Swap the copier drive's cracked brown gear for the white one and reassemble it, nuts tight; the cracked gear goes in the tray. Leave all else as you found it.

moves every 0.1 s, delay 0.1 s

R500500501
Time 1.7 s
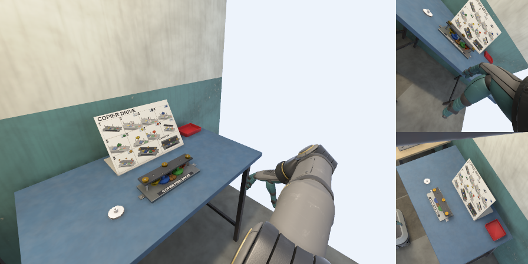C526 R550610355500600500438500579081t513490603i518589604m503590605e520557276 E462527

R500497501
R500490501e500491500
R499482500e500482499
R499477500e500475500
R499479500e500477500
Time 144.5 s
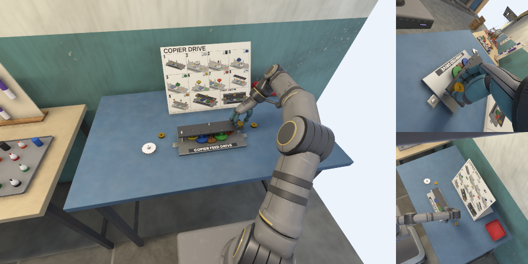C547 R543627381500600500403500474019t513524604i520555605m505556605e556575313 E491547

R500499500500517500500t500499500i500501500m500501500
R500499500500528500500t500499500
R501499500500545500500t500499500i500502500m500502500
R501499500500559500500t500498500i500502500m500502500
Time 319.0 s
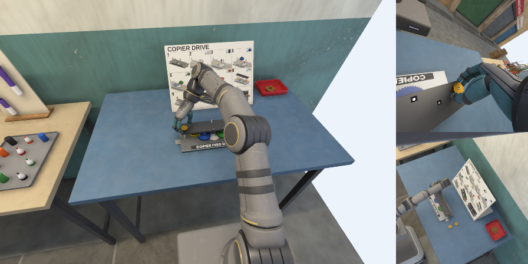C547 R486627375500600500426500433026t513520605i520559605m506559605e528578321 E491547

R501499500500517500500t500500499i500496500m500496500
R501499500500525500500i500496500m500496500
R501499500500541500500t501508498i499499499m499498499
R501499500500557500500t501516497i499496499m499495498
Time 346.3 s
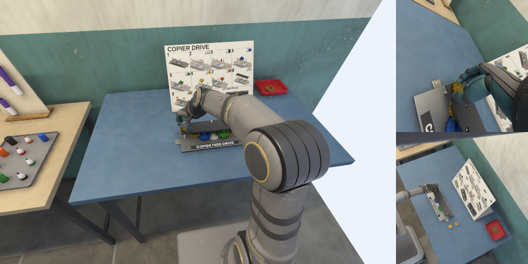C547 R486627375501600499443501582019t512523604i520555605m505554604e529553288 E491547

R498499500501552500500e475500487
R499499500501552500500
R499498500501550499500
R499499500501548499500
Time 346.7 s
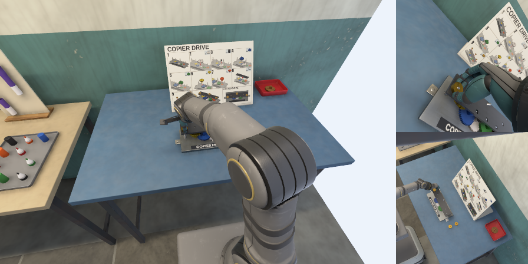C547 R486627375499600499498501600019t511523604i520555605m505555605e522552283 E491547

R499499500501547499500
R499499500501545499500
R499499500500541499500
R499499500500538499500
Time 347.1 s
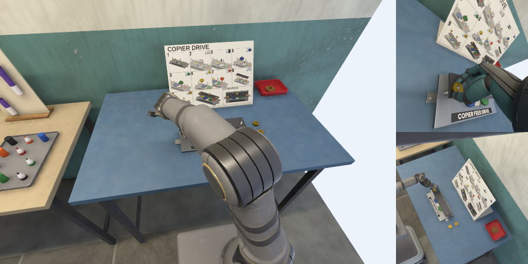C547 R486627375499600500548501588019t512523604i520555605m505555605e514555285 E491547

R499499500500535499500
R499499500500534499500
R499499500500534499500
R500499500499534499500
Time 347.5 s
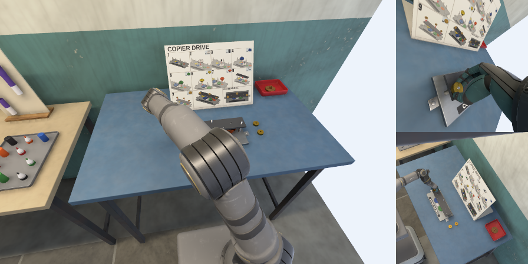C547 R486627375499600500579500561019t510524604i520555605m505555605e506560289 E491547

R500499500499534500500t508523492m499489496
R501500500500496500500
hold
hold
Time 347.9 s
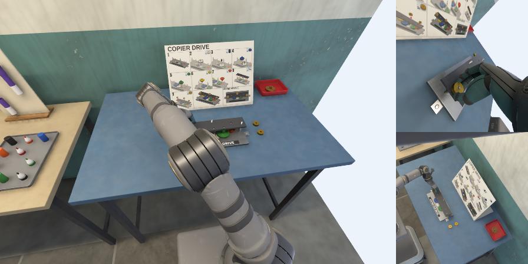C547 R486627375500600500590500543019t509524604i520555605m505555605e500566294 E491547

hold
hold
R500499501500498500500t505518494i499490497m500493497
R500499501500496500500t502506499i500497499m500497499
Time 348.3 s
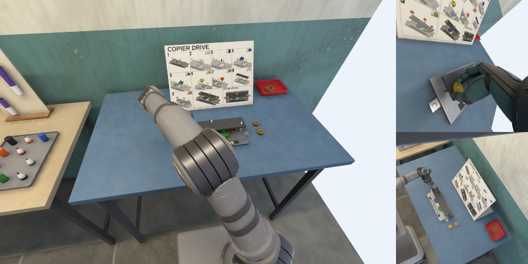C547 R486627375500600500585500552019t512523604i520555605m504554605e502563292 E491547

Rt500499500i500501500m500501500
Rt500499500i500501500m500501500
Rt500498500i500502500m500502500
R501496500t500498500i500502500m500502500
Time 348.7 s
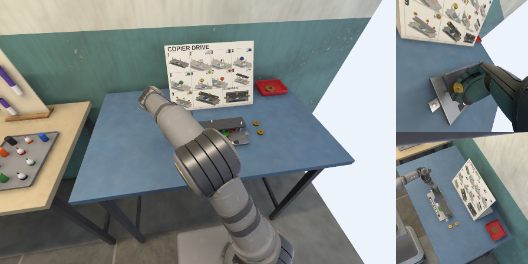C547 R486627375500600500583500555023t512521604i520557605m504556605e503562291 E491547

R501487500t500494500i500505500m500506500
R505477501t501491500i500509500m500510500
R522474506i500507500m501508500
R541477513
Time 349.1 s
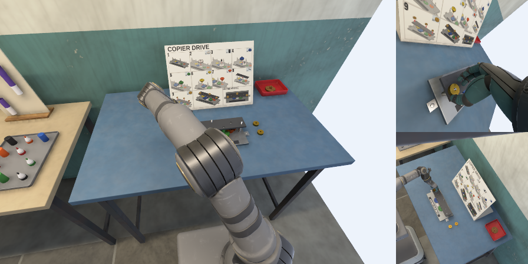C547 R486624375500600500583500555033t512516604i520562605m504562605e504562291 E491547

R558487517
R565496520
R568502520
R568505520
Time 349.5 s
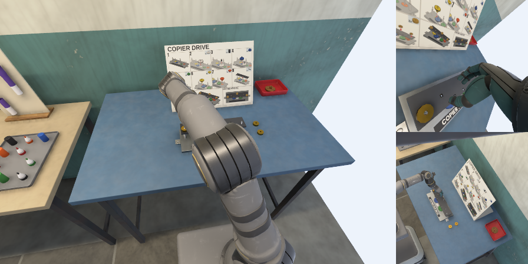C547 R504619380500600500583500555042t513512604i520566605m505566605e510558290 E491547

R568505520
R568505520
R568505520
R568505520500498500500
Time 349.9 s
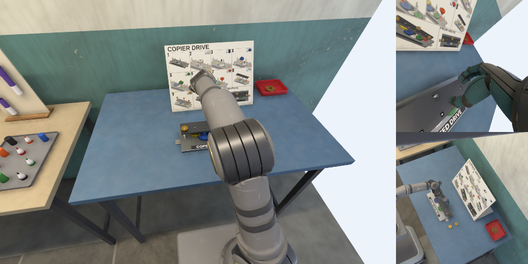C547 R526620387500600500583500555042t513512604i520566605m505566605e516557293 E491547

R567505520501491500500
R567505520501482500500
R566505519500471500500
R562507518500462500500
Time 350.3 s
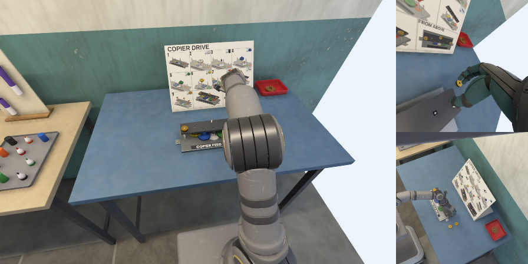C547 R548622393500600500576500565042t513512604i520566605m505566605e521558297 E491547

R552519515501458500500
R540532512502458500500
R525537508502466500500
R513534504501476500500
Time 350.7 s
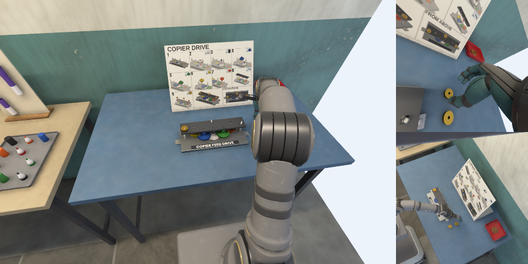C547 R565629398500600499540501592042t513512604i520566605m505566605e534559301 E491547

R504522502501486500500
hold
hold
hold
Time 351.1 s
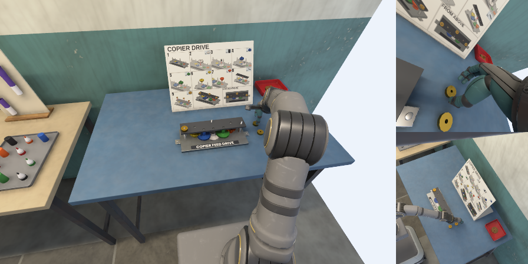C547 R567636398500600500524500597042t513512604i520566605m505566605e542561303 E491547

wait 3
R500506499499500500500t500502500i500499500m500498500
R500513498t500507500i499497500m500497500
R500517498t500503500i500498500m500498500
R500516498t500504500i500498500m500498500
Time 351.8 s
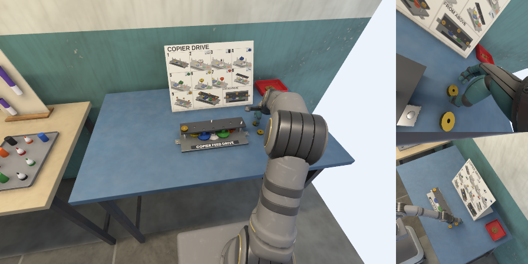C547 R567639398500600500524500597037t513515604i520565605m505564605e542561303 E491547

R500511499t501513497i500493499m500493498
R500507499t500502500i500499500m500499500
Rt501510498i499495499m500495499
Rt499494501i500502501m500502501
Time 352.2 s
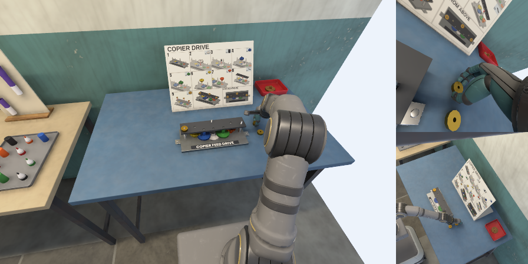C547 R567642398500600500524500597027t513522604i520561605m505561604e542562304 E491547

hold
Rt499493501
hold
hold
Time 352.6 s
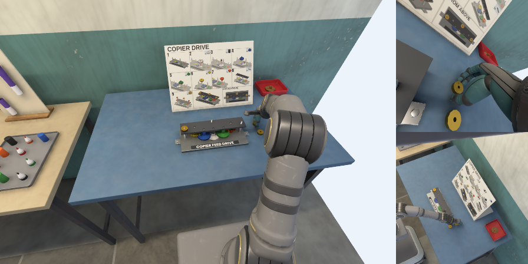C547 R567642398500600500524500597032t512517604i520561606m505562605e542562304 E491547

Rt500505500i500495500m500495500
Ri500494500
Rm500495500
Rt500504500i500494500m500495500
Rt500501500
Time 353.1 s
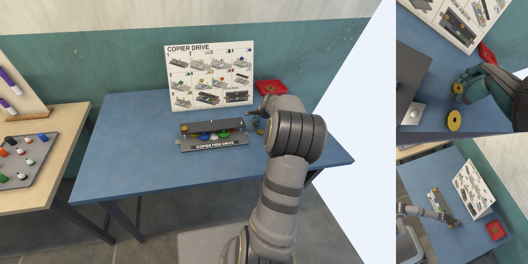C547 R567642398500600500524500597024t512521604i520557606m505557605e542562304 E491547

Rt501506499i500496499m500498499
Rt501514496i499493497m500496497
Rt502520494i499491497m500493497
R500494501t502515496i499492498m500495498
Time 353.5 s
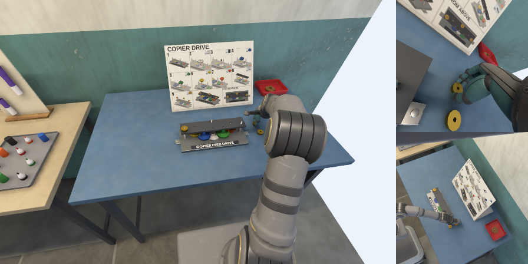C547 R567642398500600500524500597021t513522604i520555606m505555605e542562304 E491547

R500483501t502512497
R499468501500496500500
R498454501500490500500
R493449499500480500500
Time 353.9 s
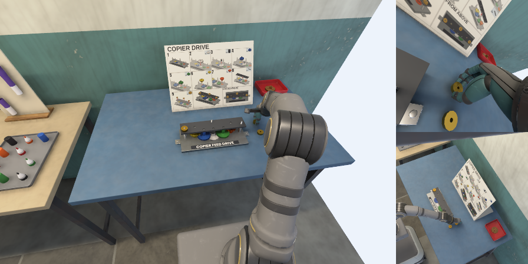C547 R566638398500600499523501597020t513523604i521556606m506555605e542561303 E491547

R483454497500469500500
R474467494500460500500
R467482493500456500500t502514496i498491497m499494498
R464492493500454500500t502516495i498490497m499493498
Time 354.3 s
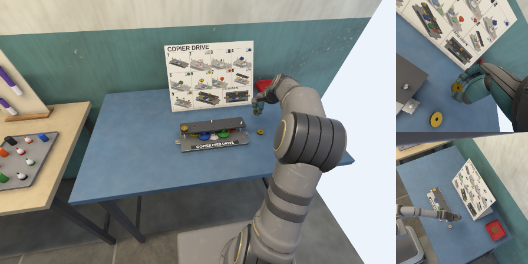C547 R562624397500600499494501600020t513523604i521556606m506555605e545558298 E491547

R464497493500454501500t502518495i498489497m500492498
R465499493500454501500m500493498
R466500492500455501500t502518494
R466501493500455501500
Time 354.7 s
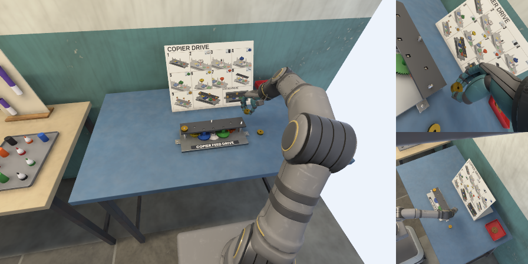C547 R551621395501600499445501584019t513523604i520555606m505554605e550560300 E491547

R466501493500455501500t502515496i498490497m500494498
R466500493500455501500t502512496i499491497m500496498
R466500492500455500500
R466500492500455500500
